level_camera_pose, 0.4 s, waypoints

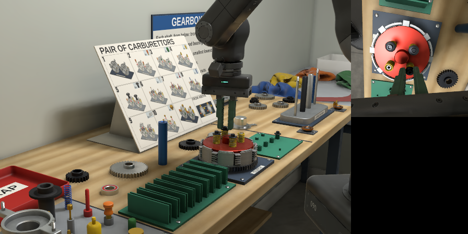R 124 302 1082, 0 100 0, -94 0 33, 14. Base. Camera 394, 0 26 97, 100 -1 0
R531576521500600500406500533014 B500500500

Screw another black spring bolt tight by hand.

R531575521500600500404500527000
